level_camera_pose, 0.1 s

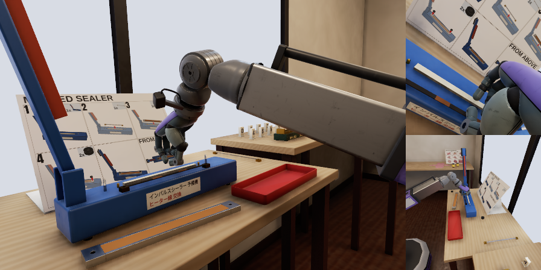R -79 145 569, 0 100 0, -62 0 78, 0, tips 18 34 104, 18 61 104, 6 37 86, -9 31 78, -19 32 70. Base. Camera 236, 0 13 99, 100 4 0
R480536392500600500438500578000t500500500i500500500m500500500r500500500l500500500 B500500500

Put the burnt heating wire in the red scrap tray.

R481540391r500500499l501500501
